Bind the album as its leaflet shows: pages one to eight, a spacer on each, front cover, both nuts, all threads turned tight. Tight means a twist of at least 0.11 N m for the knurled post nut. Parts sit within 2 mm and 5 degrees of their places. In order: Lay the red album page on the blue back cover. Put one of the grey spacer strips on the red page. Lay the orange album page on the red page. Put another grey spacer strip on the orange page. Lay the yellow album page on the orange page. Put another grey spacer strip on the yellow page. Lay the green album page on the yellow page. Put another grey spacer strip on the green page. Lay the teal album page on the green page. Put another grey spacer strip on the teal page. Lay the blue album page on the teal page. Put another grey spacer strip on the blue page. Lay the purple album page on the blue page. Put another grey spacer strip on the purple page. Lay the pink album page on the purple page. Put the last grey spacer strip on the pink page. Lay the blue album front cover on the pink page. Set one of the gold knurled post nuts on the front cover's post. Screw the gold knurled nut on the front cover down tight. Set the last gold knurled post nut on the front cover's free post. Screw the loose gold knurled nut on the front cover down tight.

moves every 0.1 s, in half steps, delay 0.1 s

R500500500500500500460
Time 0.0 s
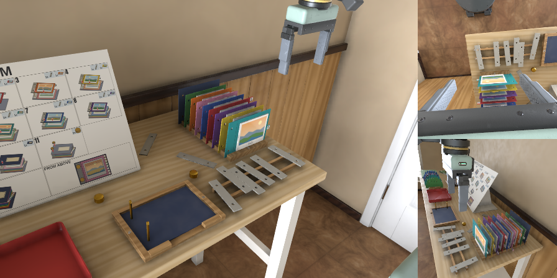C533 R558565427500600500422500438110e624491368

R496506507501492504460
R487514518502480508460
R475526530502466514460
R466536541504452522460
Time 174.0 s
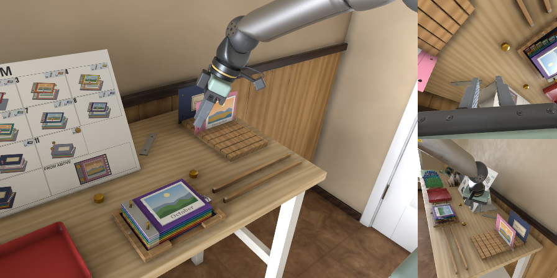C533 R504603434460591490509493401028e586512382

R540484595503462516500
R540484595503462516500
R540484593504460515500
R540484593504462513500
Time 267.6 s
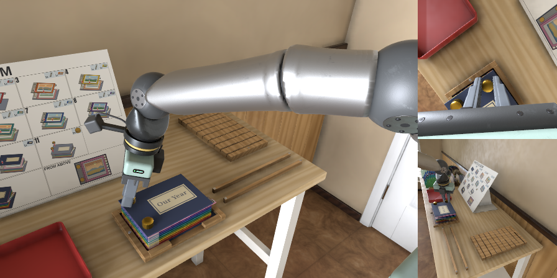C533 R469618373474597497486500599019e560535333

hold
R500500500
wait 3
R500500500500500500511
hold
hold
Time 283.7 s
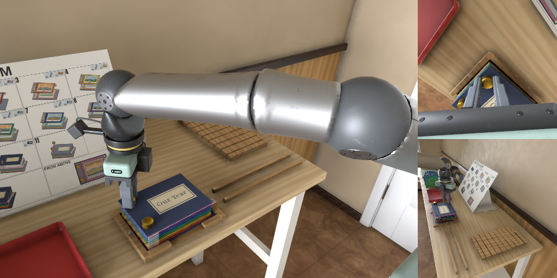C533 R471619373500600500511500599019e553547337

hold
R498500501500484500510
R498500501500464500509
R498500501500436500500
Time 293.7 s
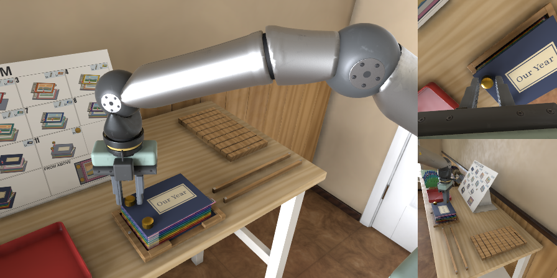C533 R471619373500600500595500530028e558537361

R500502500500396500500
R500500500500398500500e501502512
R500500500500416500500
R500500500501440502500
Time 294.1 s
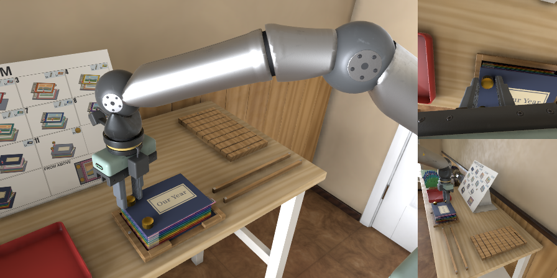C533 R471619373500600500550500587028e558538365

R500500500500468500500
hold
R500502500500500500500
R500500500
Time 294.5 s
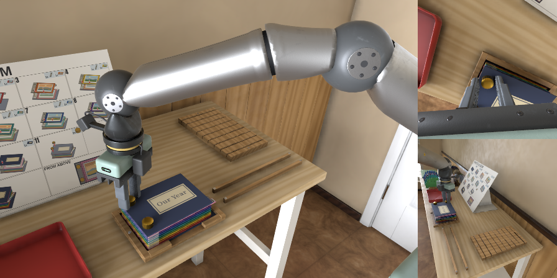C533 R471619373500600500537500593028e558538366

R500500500500504500492
R500500500500516500500
R500500500500532500492
R500500500500564500500
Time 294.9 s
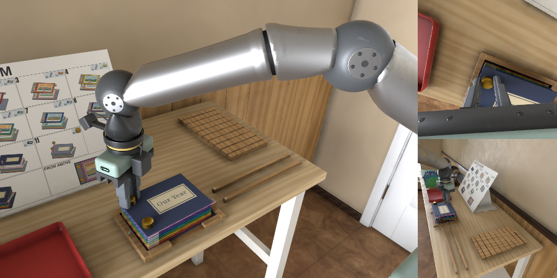C533 R471619373500600500549500587020e558537365

R500500500500592500500
R500500500500602500500
R500500500500604500500
R500500500500604500500
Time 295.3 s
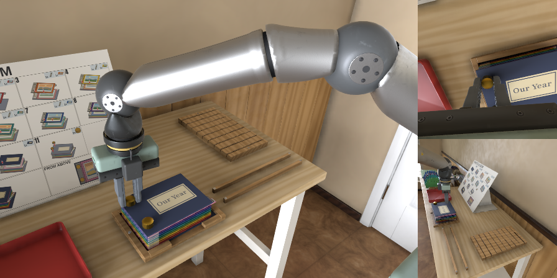C533 R471619373500600500598500521020e558537361

R500500500500604500500
R500500500500604500500e496502472
R500500500500604500500
R500500500502604499500
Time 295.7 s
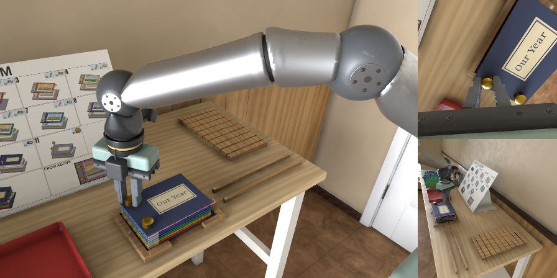C533 R471619373500600500588500453020e557537356

R500500500499604498500
R500500500500604500500
R500500500500604500500
R500500500500604500500
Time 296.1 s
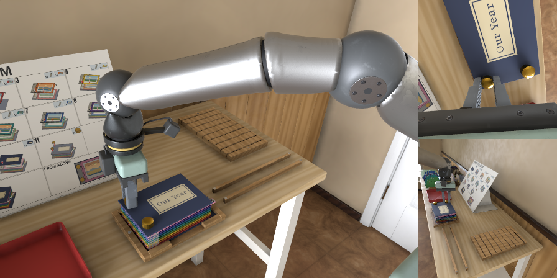C533 R471619373500600500527500404020e556538352

R500500500500604500500
R500500500499604498500e497510476
R500500500499604498500
R500500500500604500500
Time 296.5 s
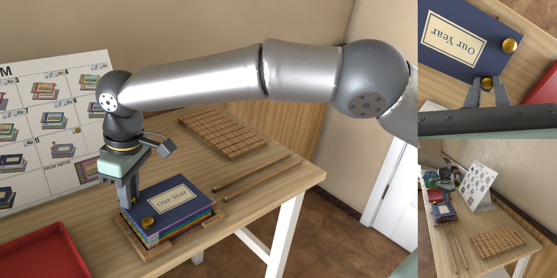C533 R471619373500600500450500413020e555540348

R500500500500604500500
R500500500500604500500
R500500500500604500500
R500500500500604500500
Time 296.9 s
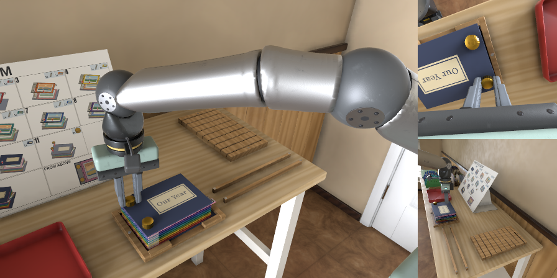C533 R471619373500600500403500476020e555541345

R500500500500604500500e496512478
R500502500500604500500
R500502500502604499500
R500502500499604498500
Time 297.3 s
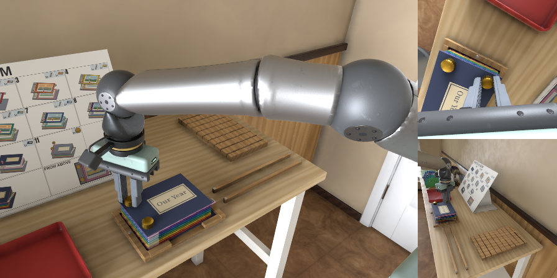C533 R471619373500600500415500553020e554544340

R500502500500604500500
R500502500500604500500
R500502500500600500500e495516483
R500502500500582500500
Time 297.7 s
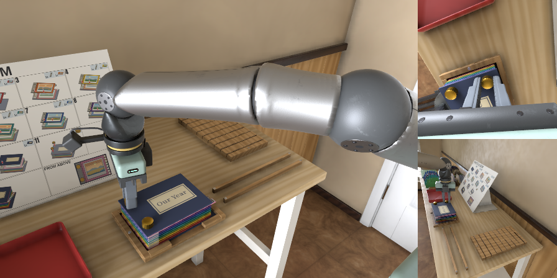C533 R471619373500600500478500597020e553547337

R500502500500560500500
R500502500500532500500
hold
hold
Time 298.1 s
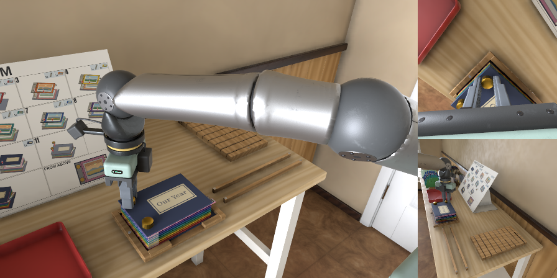C533 R471619373500600500506500600020e553547336

R500500500500484500510
R500500500500466500508
R500498500500438500500
R500498500502410499500
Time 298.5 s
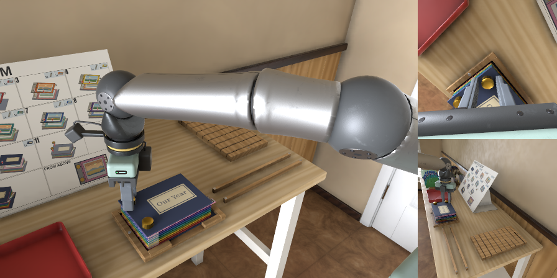C533 R471619373500600500479500598028e553546338

R500498500500400500500
R500500500500398500500e503490512
R501500502500398500500
R499500498500398500500
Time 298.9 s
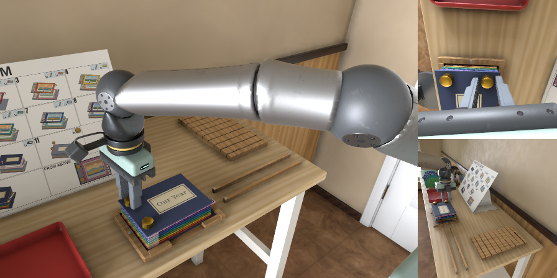C533 R471619373500600500416500554028e554544340

R501498502500398500500
R500500500500398500500
R499502498500398500500e501494512
R500500500500398500500
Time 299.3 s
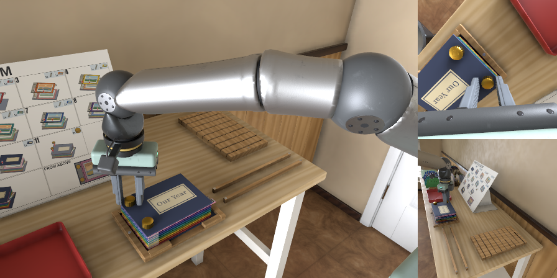C533 R471619373500600500402500479028e555542344

R500498500500398500500
R501498502500398500500
R500500500500398500500
R500500500500398500500e502494514
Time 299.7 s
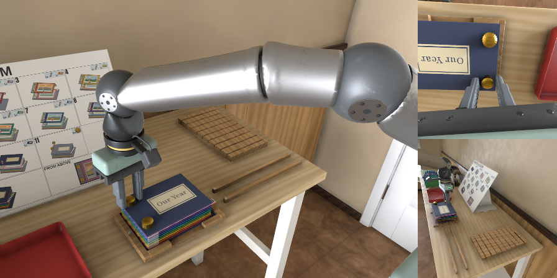C533 R471619373500600500446500416028e556539348

R500500500500398500500
R499502498500398500500
R501500502500398500500
R500500500500398500500
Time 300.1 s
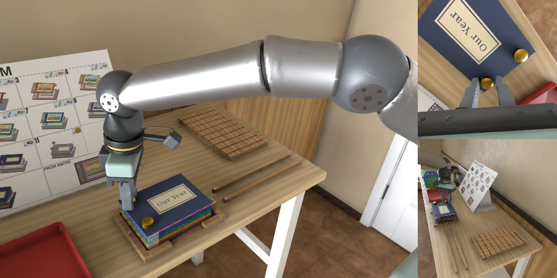C533 R471619373500600500522500402028e556538352

R500500500500398500500
R500500500500398500500e502498514
R500500500500398500500
R499500498500398500500
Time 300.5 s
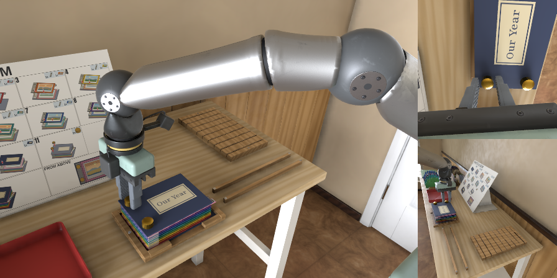C533 R471619373500600500584500446028e557538356

R501498502500398500500
R500498500500398500500
R500500500500398500500
R500502500500398500500
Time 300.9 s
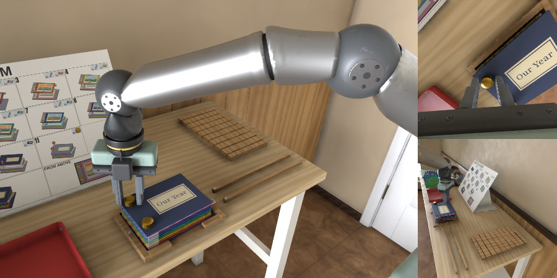C533 R471619373500600500598500522028e558537361

R500500500500398500500e502500514
R500500500500402500500
R500500500500420500500
R501500502498442501500
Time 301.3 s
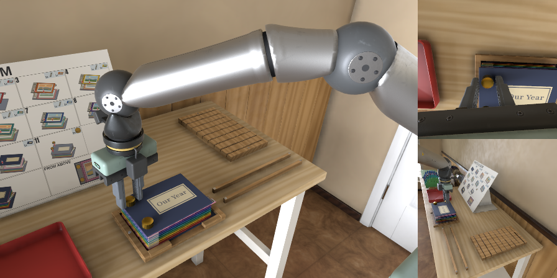C533 R471619373500600500559500581028e558538364

R499500498498468501500
hold
hold
hold
R500500500500516500492
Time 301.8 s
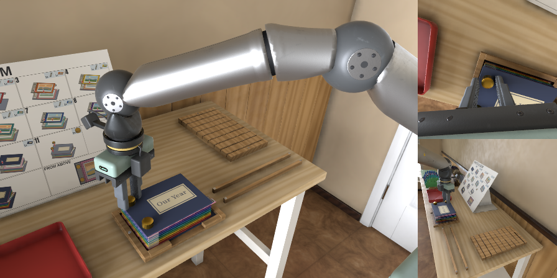C533 R471619373500600499547500588028e558538365

R500500500500534500500
R500500500500564500492
R500500500502590499500
R500500500502600499492
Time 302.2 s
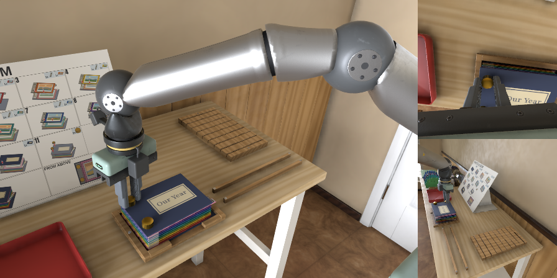C533 R471619373500600499576500565020e558537363

R500500500500602500500e497498476
R500500500500602500500
R500500500500602500500
R500500500500602500500
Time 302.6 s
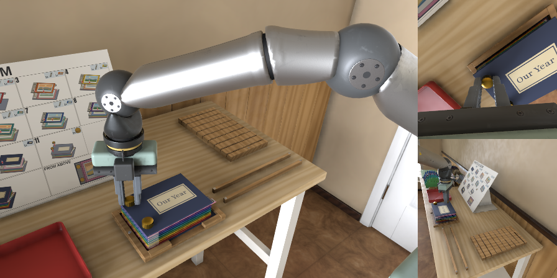C533 R471619373500600500600500492019e557537358

R500500500500602500500
R500500500500602500500
R500500500500602500500e497506474
R502500499500604500500
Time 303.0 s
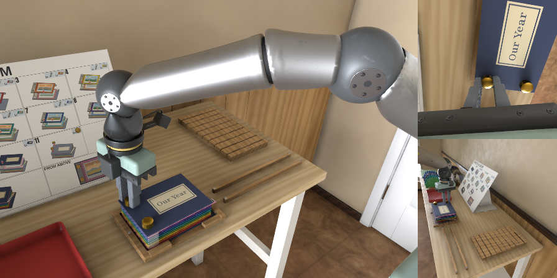C533 R471619373500600500565500424019e557538354

R502500499499602498500
R500500500499602498500
R500500500500602500500
R500500500500602500500
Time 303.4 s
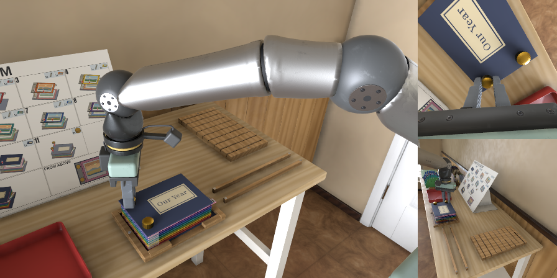C533 R471619373500600500491500400019e556539350

R500500500500602500500
R500500500500604500500
R499500498500604500500e495510476
R499500498500602500500
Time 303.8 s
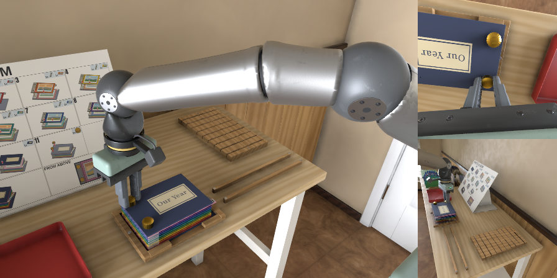C533 R471619373500600500417500444019e555541346

R499502498500602500500
R502502499500602500500
R500502500500602500500
R499502498500602500500
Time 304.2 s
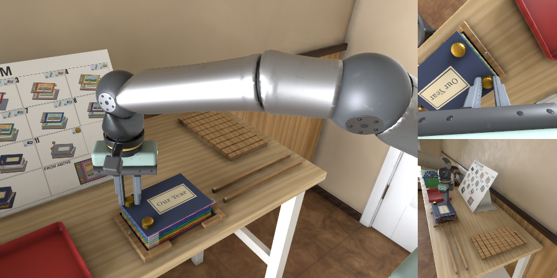C533 R471619373500600500400500509019e554543342

R499502498500602500500e494514481
R499502498500602500500
R499502498500602500500
R499502498500602500500
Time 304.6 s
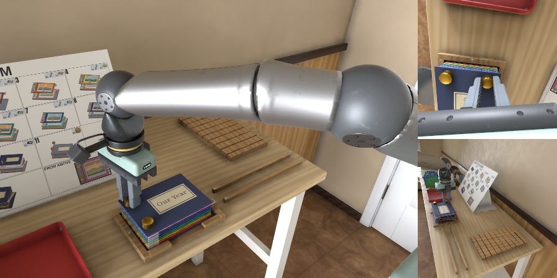C533 R471619373500600500436500577019e553545339

R500502500500600500500
R500502500500582500500
R500502500500558500500e497512490
R500502500500530500500
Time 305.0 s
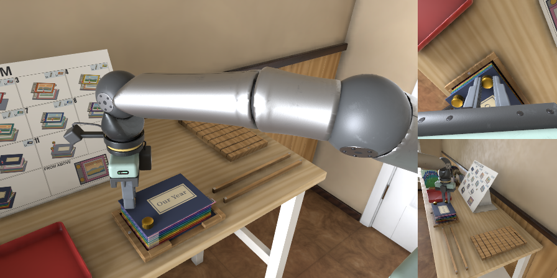C533 R471619373500600500499500600019e553547336

hold
hold
R500500500500486500510
R500500500500466500509
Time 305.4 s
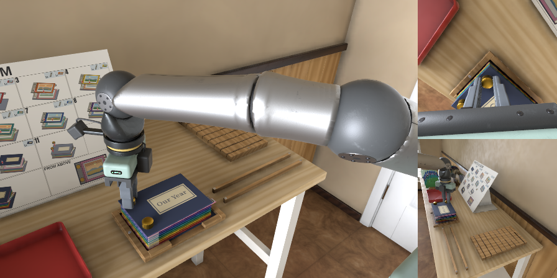C533 R471619373500600500506500600024e553548336

R498498501500436500500
R500498500500410500500
R500500500500398500500
R501500502500396500500e503490512
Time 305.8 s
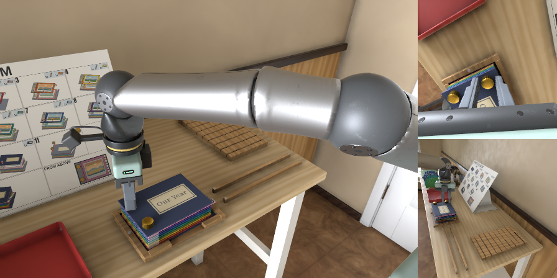C533 R471619373500600500453500588028e554545339

R501500502500396500500
R499500498498396501500
R500498500500398500500
R500500500500398500500
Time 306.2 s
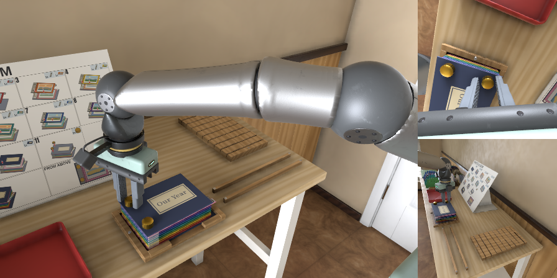C533 R471619373500600500404500527028e554543342

R499500498500396500500e501492512
R501500502500396500500
R500500500500396500500
R500500500500398500500
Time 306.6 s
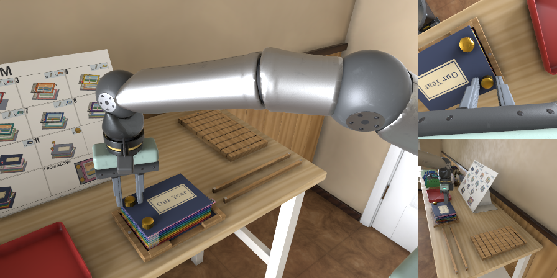C533 R471619373500600500413500450028e555540346

R500500500500398500500
R500500500500396500500
R501500502500396500500e502496514
R500500500500398500500
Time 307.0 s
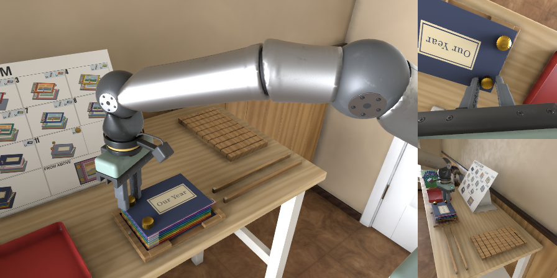C533 R471619373500600500485500401028e556539350

R499500498500398500500
R500500500500396500500
R500500500500396500500
R500500500500398500500
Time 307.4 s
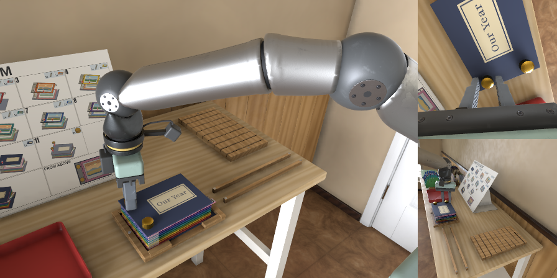C533 R471619373500600500552500414028e557538354

R500498500500398500500
R500498500500396500500e504496513
R500500500500396500500
R500502500500396500500
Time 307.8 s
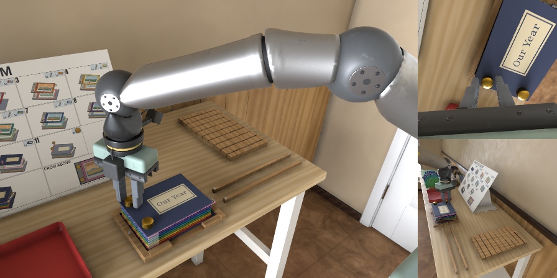C533 R471619373500600500599500487028e557537358

R501500502500398500500
R500498500501398502500
R500500500499396502500
R500502500500400500500
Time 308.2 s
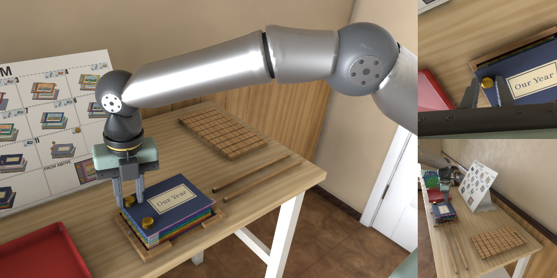C533 R471619373500600500585500553028e558537363

R500502500500418500500
R499500498500442500500e499502504
R501500502500470500500
R499500498500490500500
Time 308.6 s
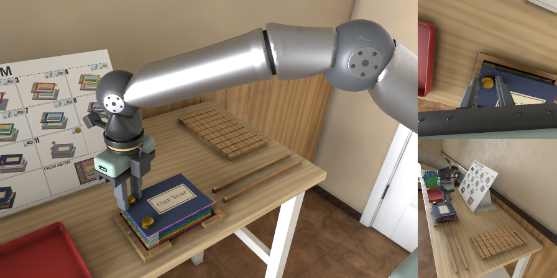C533 R471619373500600500544500590028e558537365

hold
hold
R500500500500516500472
R501500502500536500500
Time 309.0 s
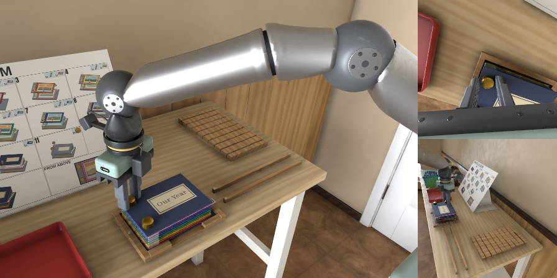C533 R471619373500600500547500588020e558537365

R500500500500566500500
R500500500500592500500
R500500500500602500500
R500500500500604500500
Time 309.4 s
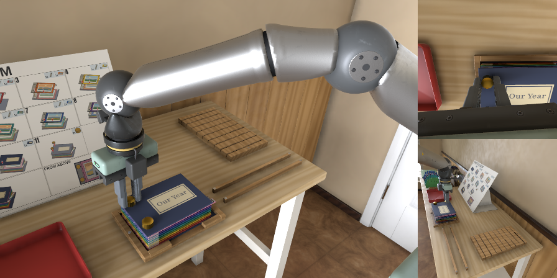C533 R471619373500600500585500553020e558537362

R500500500500606500500
R500500500500606500500e497502474
R500500500500606500500
R500500500500606500500
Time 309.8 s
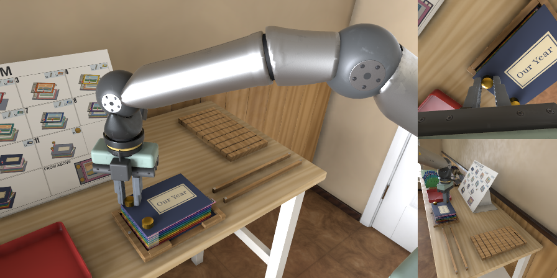C533 R471619373500600500597500474020e557537357

R500500500500604500500
R500500500500604500500
R500500500500606500500
R500500500499606498500
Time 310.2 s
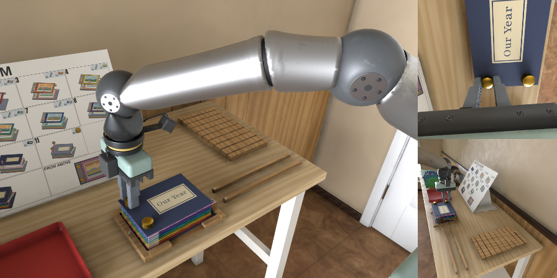C533 R471619373500600500548500412020e557538353

R500500500499606498500e497510474
R500500500500604500500
R500502500500604500500
R500502500500606500500
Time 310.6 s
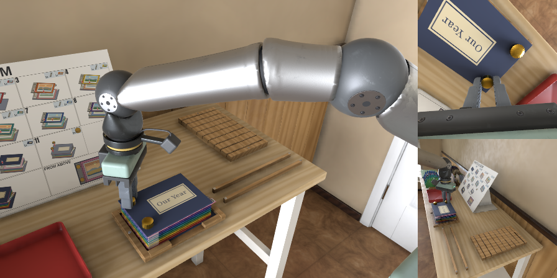C533 R471619373500600500460500408020e555540348

R500502500500606500500
R500502500500606500500
R500502500500604500500
R500502500500604500500e496512478
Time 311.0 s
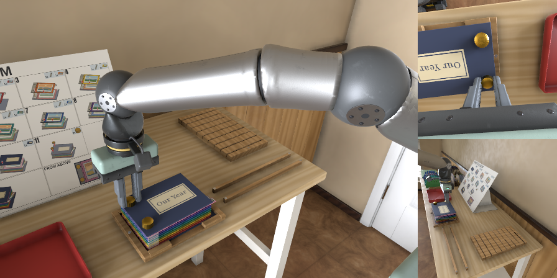C533 R471619373500600500410500457020e555541345

R500502500500606500500
R500502500500606500500
R500502500500606500500
R500502500500602500500
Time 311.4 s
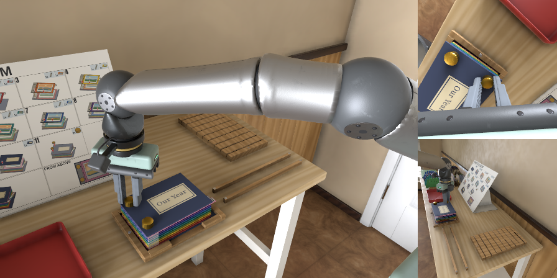C533 R471619373500600500411500545020e554544341

R500502500500582500500
R500502500500560500500
R500500500500532500500
R500500500500498500500
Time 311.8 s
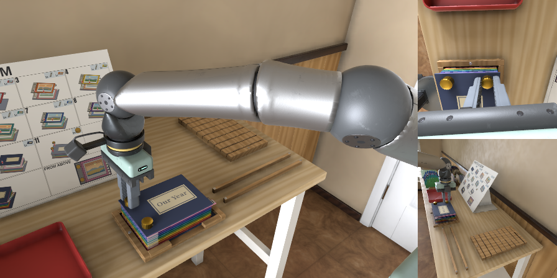C533 R471619373499600500439500579019e554545339

hold
hold
hold
hold
R500500500500516500500
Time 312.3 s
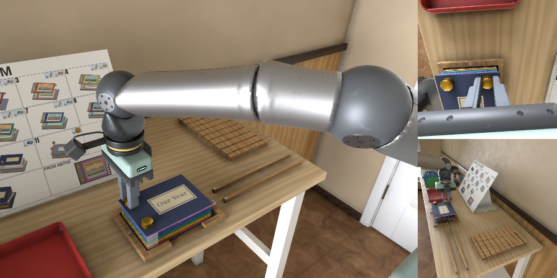C533 R471619373499600500436500577019e554545340

R500500500500532500500
R500500500500546500500
R502502499500556500500
R502502499500558500500
